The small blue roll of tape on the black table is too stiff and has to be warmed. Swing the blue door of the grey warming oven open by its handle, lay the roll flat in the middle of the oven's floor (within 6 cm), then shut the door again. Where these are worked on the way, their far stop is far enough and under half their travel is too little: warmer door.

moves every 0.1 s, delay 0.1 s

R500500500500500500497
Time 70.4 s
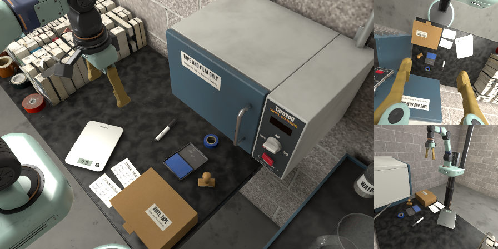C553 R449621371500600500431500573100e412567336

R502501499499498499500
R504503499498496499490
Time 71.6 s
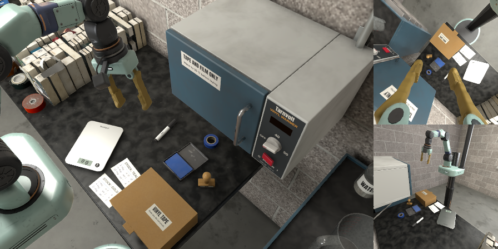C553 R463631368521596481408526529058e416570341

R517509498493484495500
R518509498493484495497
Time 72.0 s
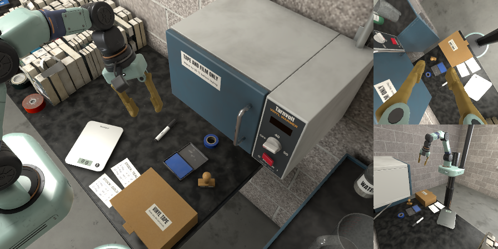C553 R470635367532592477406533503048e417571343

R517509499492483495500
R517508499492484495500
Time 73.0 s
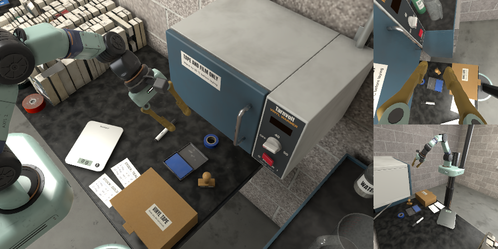C553 R489643366560577479430538439037e421574346

R517506501492483496500
R517506501492483496500
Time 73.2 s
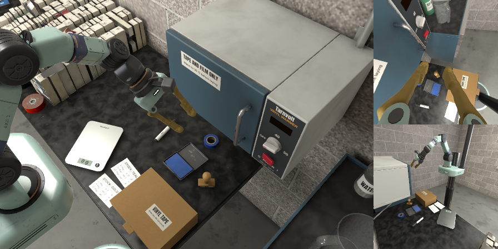C553 R493645366564574481439535429034e423575347

R517506500492483496500
R518505501492483497500
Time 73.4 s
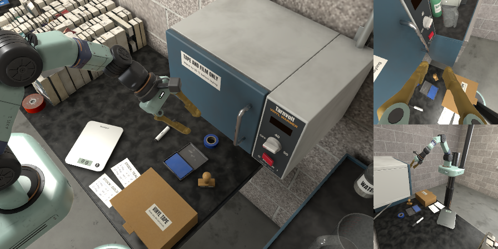C553 R496646366568572485449532420034e424575347

R518505501492484497500
R517505501492484497500
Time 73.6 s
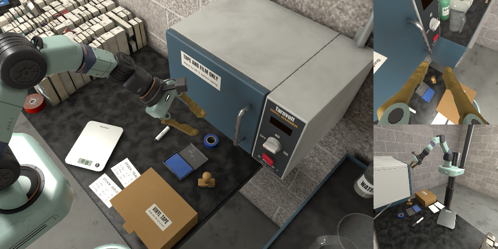C553 R500647366571570489460527412034e426576346

R516505501491483497500
R517505501491483497500
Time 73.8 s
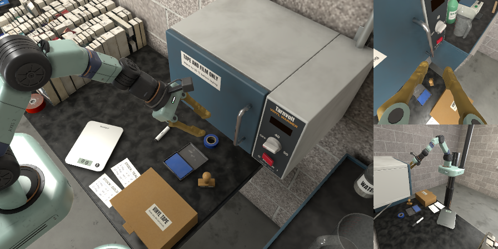C553 R503649366573568494471522407034e428577346

R517504501492483497500
R516504501492483497500
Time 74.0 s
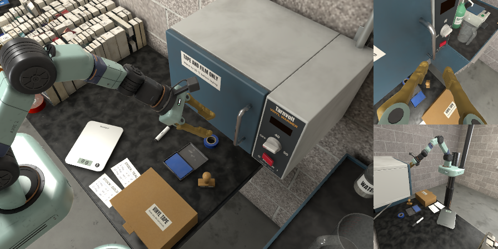C553 R507650367575566498484516403034e430578345

R515504501492484497500
R515504502492485498500
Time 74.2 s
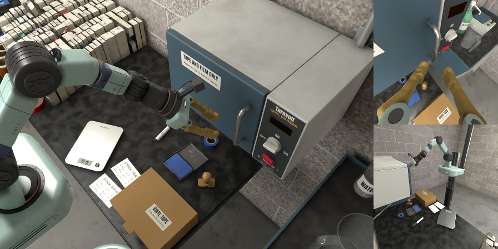C553 R510651367576565504496510401034e432579344

R513502502493487498500
R509501501495489498500
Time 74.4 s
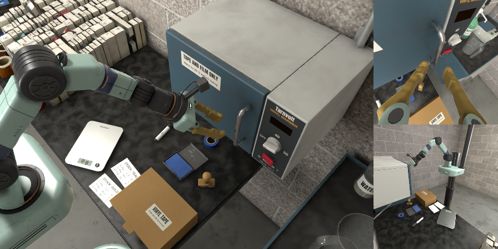C553 R513652367576565508507504400034e434581343

R505501500497493499500
hold
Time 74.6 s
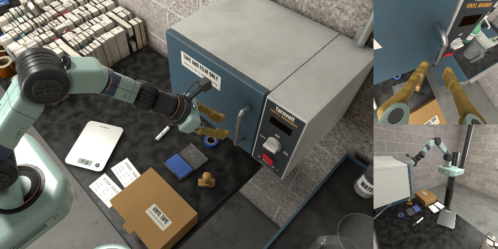C553 R515652367576564511514501401034e435581343

hold
R501500501
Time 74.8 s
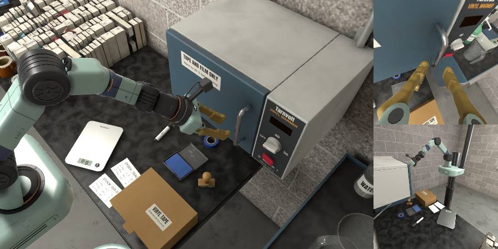C553 R515652367576564512515500401034e436582342

R507504501500501499500
R514509501500502498500
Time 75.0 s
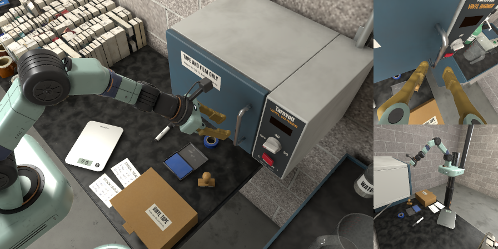C553 R516652367576564512515500401034e436582342

R520513501500503497500
R522513501501503496500
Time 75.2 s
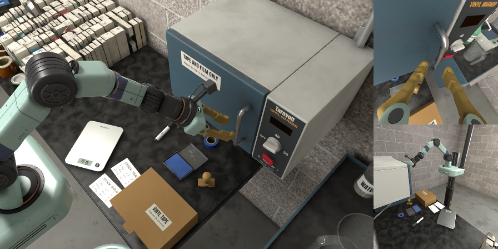C553 R519655367577563510513500401034e438584343

R520510502501503496500
R515507502501502497500
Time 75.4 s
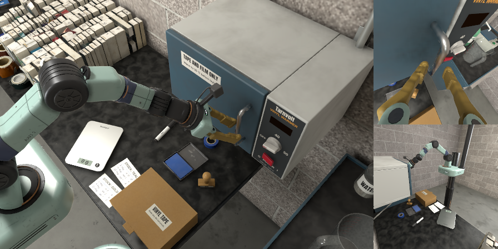C553 R524658367579561509511500401034e441589344

R508503501
R503500500
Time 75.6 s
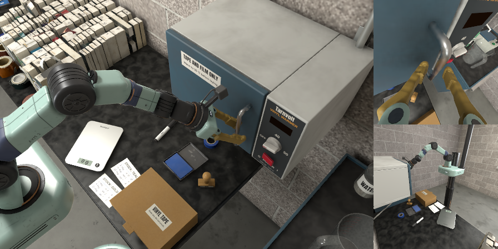C553 R527659368580560508510500400034e443592345

R501500500500500499500
R500500500500500499473
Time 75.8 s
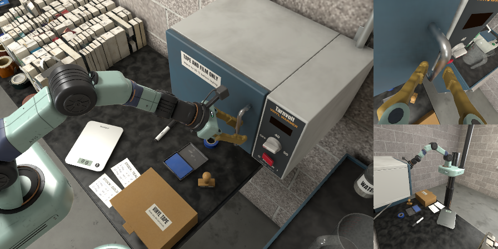C553 R527659368580559508510500400034e443593345

hold
hold
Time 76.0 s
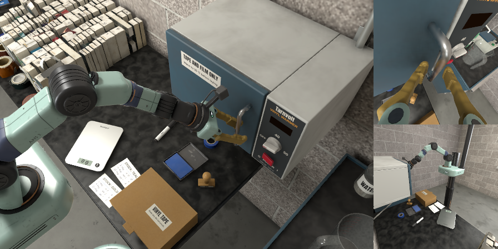C553 R527659368581559508510500400034e443593345

hold
hold
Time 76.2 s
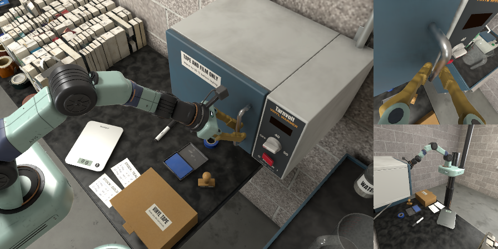C553 R527659368580559508510500401011e443593345

hold
hold
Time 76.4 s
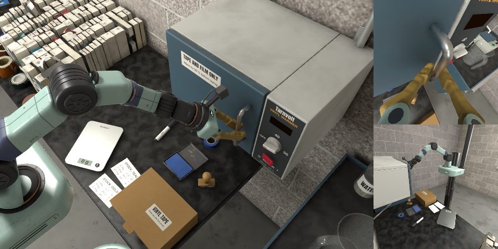C553 R527659368581559508510500401011e443593345

hold
R495500494500502501500
R489500490500504501500
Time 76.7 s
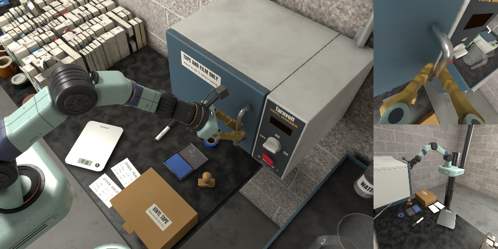C553 R527659368581559508510500401011e443593345

R480501484500507502500
R472501479499509503500
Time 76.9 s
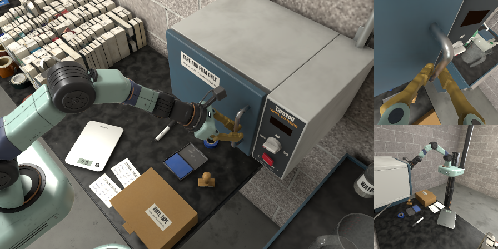C553 R524659366581559505507500400011e442591345

R464501476500510503500
R459502476500511502500
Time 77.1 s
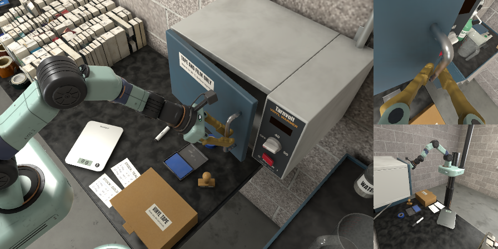C553 R518659362580560499499500400011e440588345

R454502477500512502500
R450502479500512502500
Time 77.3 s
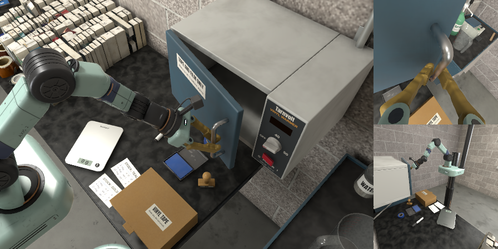C553 R509659357579561493491500400011e436584345

R448503483500511502500
R447503486500511502500
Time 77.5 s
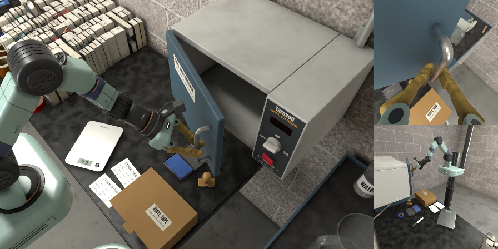C553 R498659354578561486482501402011e432580346

R446504491500510502500
R446504495499509501500
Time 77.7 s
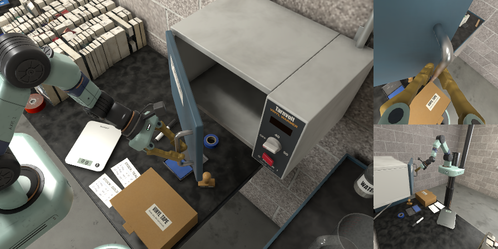C553 R486659352577561480474501403011e427578348

R447504499499508501500
R447504503500507502500
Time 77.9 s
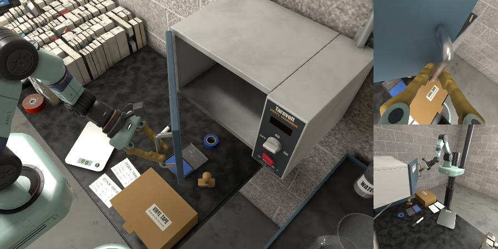C553 R475659351576561475468500405011e421576351

R448505508500506502500
R448505512500505501500
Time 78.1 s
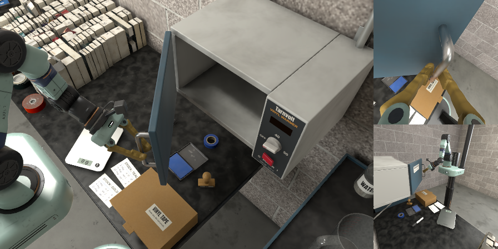C553 R463659353574561471463500407010e415575354

R450505516500504501500
R451505520500503502500
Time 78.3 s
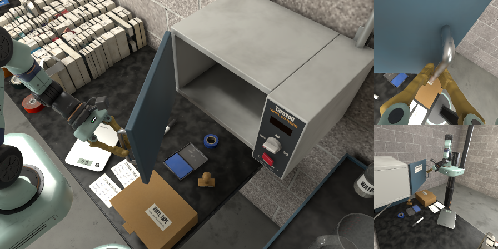C553 R452659356573560468460500408010e408576357

R453505524501502502500
R455505528501501501496
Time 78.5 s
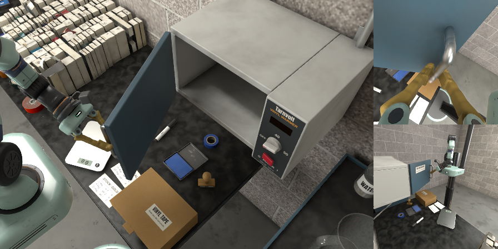C553 R442659361572560466457500410009e401577359

R457505531
R458505534500500502510
